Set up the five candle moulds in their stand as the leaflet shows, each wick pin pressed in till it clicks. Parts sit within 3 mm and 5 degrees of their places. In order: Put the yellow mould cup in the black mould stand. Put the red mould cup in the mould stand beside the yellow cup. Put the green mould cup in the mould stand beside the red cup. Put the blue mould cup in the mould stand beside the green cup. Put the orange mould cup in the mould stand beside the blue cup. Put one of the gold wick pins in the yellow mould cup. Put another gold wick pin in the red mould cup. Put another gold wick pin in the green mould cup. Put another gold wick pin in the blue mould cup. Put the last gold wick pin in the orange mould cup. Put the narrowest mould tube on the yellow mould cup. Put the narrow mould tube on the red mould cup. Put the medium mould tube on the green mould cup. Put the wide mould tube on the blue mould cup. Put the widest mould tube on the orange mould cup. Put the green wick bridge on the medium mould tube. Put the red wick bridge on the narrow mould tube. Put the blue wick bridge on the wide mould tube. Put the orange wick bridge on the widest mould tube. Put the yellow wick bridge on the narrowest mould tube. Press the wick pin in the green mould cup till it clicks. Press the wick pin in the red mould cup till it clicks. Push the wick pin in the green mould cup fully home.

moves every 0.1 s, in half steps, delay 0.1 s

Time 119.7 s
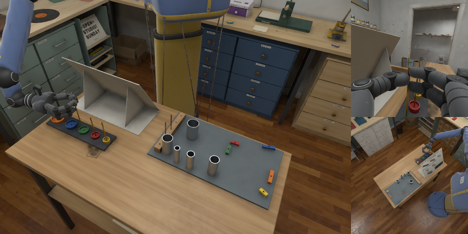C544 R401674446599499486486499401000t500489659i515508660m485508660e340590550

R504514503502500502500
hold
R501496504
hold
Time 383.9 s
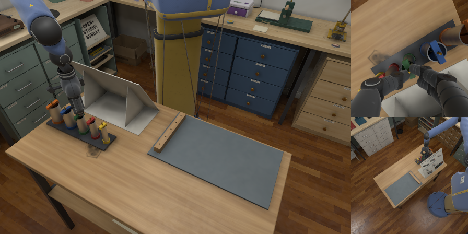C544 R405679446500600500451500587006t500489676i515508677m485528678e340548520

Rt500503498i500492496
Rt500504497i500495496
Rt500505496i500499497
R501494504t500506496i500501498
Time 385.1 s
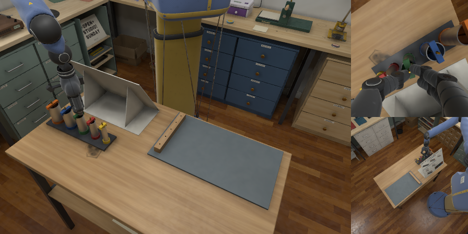C544 R405678446501600500451500587007t500489678i515508677m485528678e340548521

hold
hold
hold
hold
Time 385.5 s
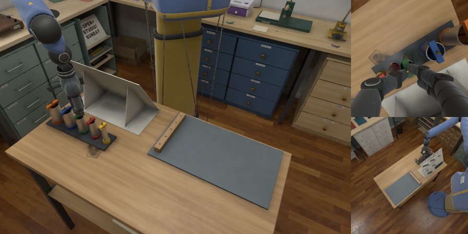C544 R405678446501600500451500587008t500486679i515505678m485528678e340548521

R502494502
hold
R502494502
R502496502
R502500502
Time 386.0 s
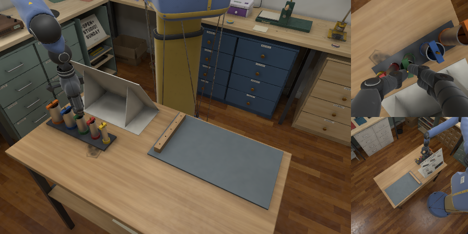C544 R405677446501600500451500587009t500486679i515505678m485528678e340548521

R502504502
R502506502
R502506502
R502508502
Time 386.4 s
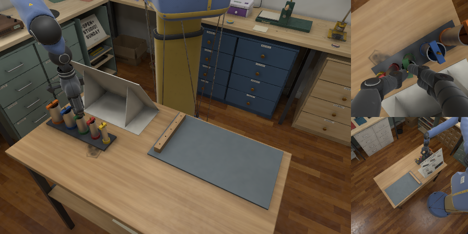C544 R405679445501600500451501587008t500486679i515505678m485528678e340548520

R501510504t500506496i500505499
R499510504t500508494i500508500
R499508504502500500500t500508493i500508499
Rt500509492i500507499
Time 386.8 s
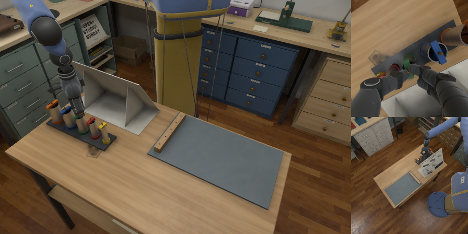C544 R405680445500600499451501587007t500489676i515509677m485528678e341548520

Rt500507495i500504500
Rt500505499i500499502
R501502506t500501503i500492501
Rt500502503i500492501
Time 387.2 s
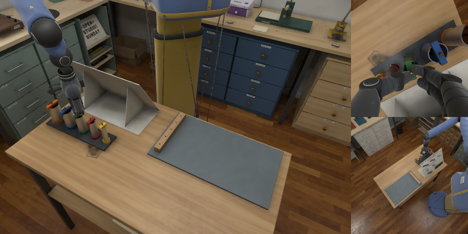C544 R405680445500600500451500587004t500494671i515514676m485528678e341548519

R501498504t500502503i500492501
R501494504t500500503i500492500
R501494504t500497503i500490498
Rt500495502i500489496
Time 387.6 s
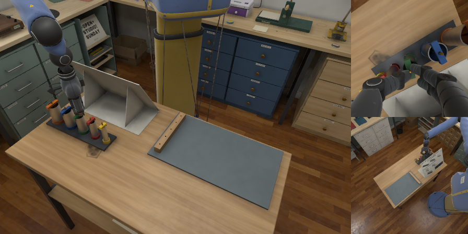C544 R405679445500600500451500587004t500492676i515510679m485528678e341548519

Rt500494500i500492495
R501498504t500496498i500497497
Rt500499495i500502498
Rt500503494i500506499
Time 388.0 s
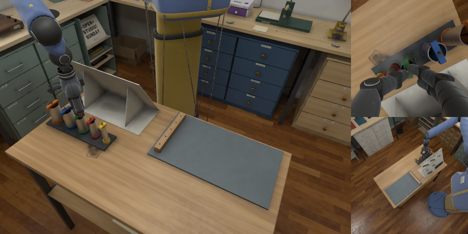C544 R405679445500600500451500587008t500486677i515505677m485528678e341548519

Rt500507494i500508499
R501498504t500510497i500507500
Rt500505502i500502501
R501498504t500500504i500497501
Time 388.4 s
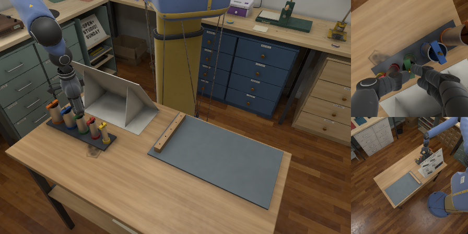C544 R405679445500600500451500587006t500492671i515512676m485528678e341548519

Rt500497505i500492501
Rt500495505
Rt500489505i500503501
Rt500486502i500508499
